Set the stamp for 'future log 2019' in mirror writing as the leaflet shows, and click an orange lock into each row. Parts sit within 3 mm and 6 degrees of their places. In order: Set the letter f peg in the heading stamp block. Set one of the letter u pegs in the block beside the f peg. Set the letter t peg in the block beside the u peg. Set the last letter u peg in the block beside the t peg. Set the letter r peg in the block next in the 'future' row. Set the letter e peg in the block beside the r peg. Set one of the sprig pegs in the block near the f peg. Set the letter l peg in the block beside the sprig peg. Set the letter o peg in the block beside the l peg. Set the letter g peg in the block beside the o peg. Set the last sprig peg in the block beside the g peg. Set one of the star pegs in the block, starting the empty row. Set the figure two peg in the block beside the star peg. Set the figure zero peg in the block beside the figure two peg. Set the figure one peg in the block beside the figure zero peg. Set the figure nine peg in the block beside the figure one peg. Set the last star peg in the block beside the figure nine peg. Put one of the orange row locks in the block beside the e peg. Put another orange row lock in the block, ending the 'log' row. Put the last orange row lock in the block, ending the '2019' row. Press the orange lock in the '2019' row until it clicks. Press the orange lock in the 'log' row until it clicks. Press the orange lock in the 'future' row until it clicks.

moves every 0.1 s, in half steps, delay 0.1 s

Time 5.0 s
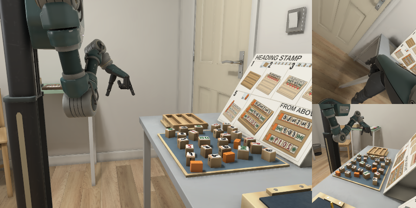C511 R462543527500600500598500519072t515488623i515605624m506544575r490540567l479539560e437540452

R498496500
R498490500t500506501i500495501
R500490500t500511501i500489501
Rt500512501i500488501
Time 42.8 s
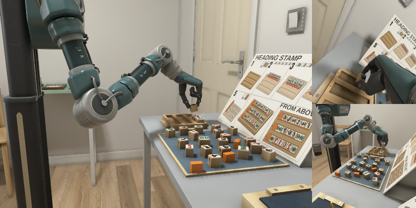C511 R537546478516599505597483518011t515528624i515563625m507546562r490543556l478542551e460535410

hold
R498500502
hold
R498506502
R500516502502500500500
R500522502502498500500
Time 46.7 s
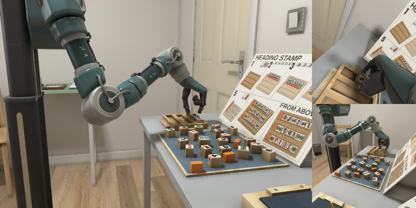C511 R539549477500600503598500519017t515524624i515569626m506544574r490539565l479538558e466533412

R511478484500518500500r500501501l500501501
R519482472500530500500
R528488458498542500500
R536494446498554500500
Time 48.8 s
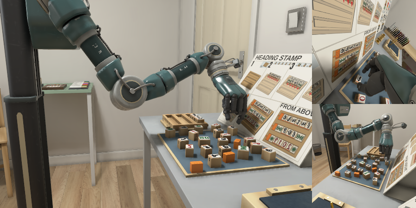C511 R564549439502600501546500411017t515524624i515569626m506544574r490540566l479539559e480528428

R498520500500496500500
R498524500
R498522500
R498518502
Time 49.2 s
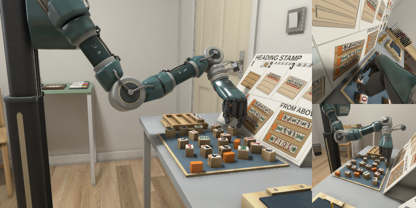C511 R565554439501600501548501412019t515523624i515570626m506544574r490540566l479539559e478529427

R498510502
hold
hold
hold
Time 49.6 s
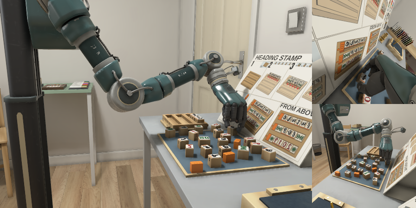C511 R565556440502600501548501412019t515523624i515570626m506544574r490540566l479539559e478529427

R498500500t501505500i500494500
hold
Rt500505500i500493499
Rt500501500
Rt500507498i501491497m500500499r500500499l500500499
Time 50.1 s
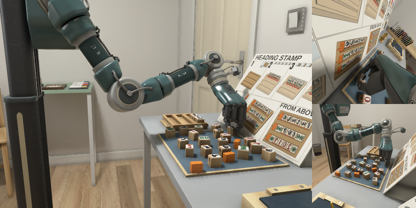C511 R565556439501600502548501412013t515527625i515565626m506544574r490540566l479539559e478529427

Rt501516495i502484495m500500497r500500497l500500497
Rt502522493i503479493l501500497
Rm500500497r500500497
R498494502m500500497r500500497l501501498
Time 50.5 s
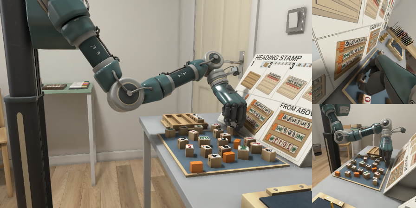C511 R565556439501600501548501412011t515528624i515563625m506544571r490540563l479539557e478529427

R498486502m500500497l501500498
R498474502m500500497r500500497l500500498
R498462500m500500497r500500497l500500498
R495458505500496500500
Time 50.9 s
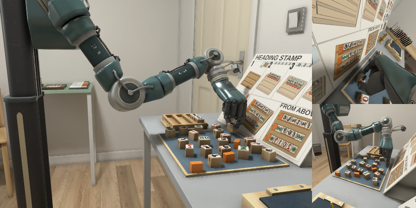C511 R565550439502600502548501412011t515528624i515563625m506544567r491540559l479540554e479528427

R492462512500490500500m500500497r500501497l500501498
R484470523498482498500
R474476536496472499500m500500497
R463482552495458497500m500501498r499501499l500501499e478512480
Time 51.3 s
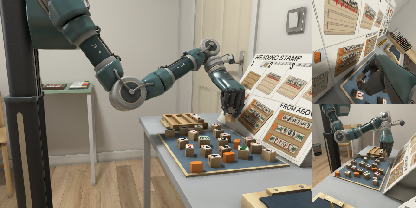C511 R562544444502600500559499419011t515528624i515563625m507544564r491541557l479541552e478529426

R454488568495444495500e470516473
R448494577495438493500e464518472
R446494580495436493500r500502499
R448494579497434493500
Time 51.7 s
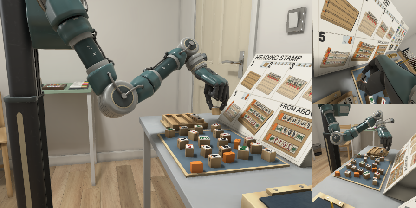C511 R552542459508600498587492452011t515528624i515563625m507545563r490542556l478542551e471532421

R448496577498434492500
R449498573500438492500
R452504568500442492500
R459510561501450494500
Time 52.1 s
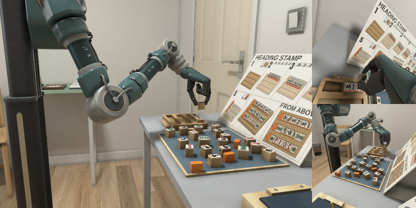C511 R540542477515599501599485501011t515528624i515563625m507545563r490543556l478542551e465534415

R467514549501458494500e490498471
R476516535501470496500
R484514521502482498500
R490508512502490500500
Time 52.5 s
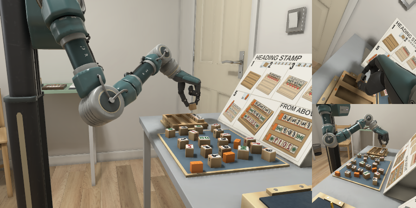C511 R536545484517598505596482521011t515528624i515563625m507545563r490543556l478542551e464534411

hold
hold
hold
hold
R500512502502502500500
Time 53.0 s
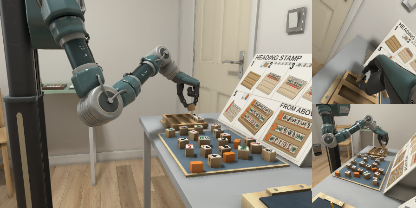C511 R536546484517598506596482521011t515528624i515563625m507545563r490543556l478542551e463534410

R500522502
R500524502500502498500
R498518502500502498500
R498514502
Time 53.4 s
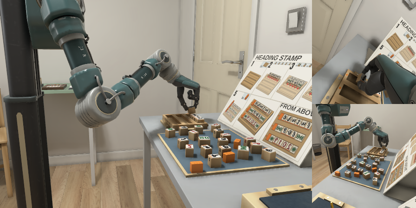C511 R537550484517598506596482520011t515528624i515563625m507545563r490543556l478542551e461535410

R498510502
R494506501
R494504499500500502500
R500504498498500511500
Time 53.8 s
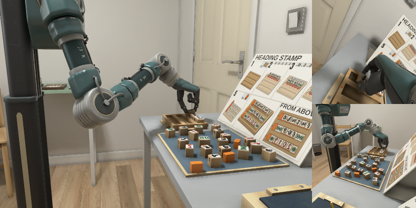C511 R536552484517598506596482520011t515528624i515563625m507545563r490543556l478542551e460535410

R506508497496500519500
R508508498494500522500
R506508499496500519500
R504506497498500513500
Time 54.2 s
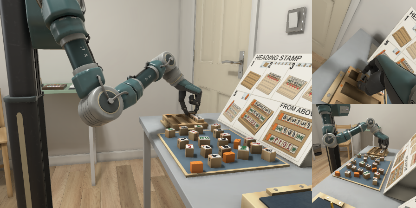C511 R537554483505600503598495520011t515528624i515563625m507545563r490543556l478542551e465534413

R501504496
hold
hold
hold
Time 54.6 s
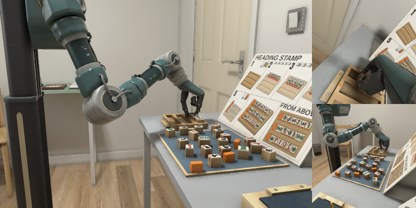C511 R538555482501600503598499520011t515528624i515564625m507545563r490543556l478542551e466534413

Rt501511497i502490497
Rt501500500i500499500
Rt500499500i500501500
Rt500498500i500501500
Rt500498500i500502500
Rt500498500i500502500
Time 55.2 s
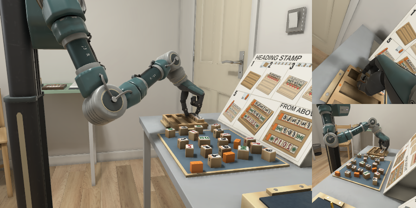C511 R538555482501600503598499520016t515525624i515566626m507545563r490543556l478542551e466534413

Rt500498500i500502500
Rt500499500i500502500m500499504r500498504l500499501
Ri500502500m500499506r500499503l500498505
Rm500500506r500498507l500499504
R498498502m500500502r500500504l500499503
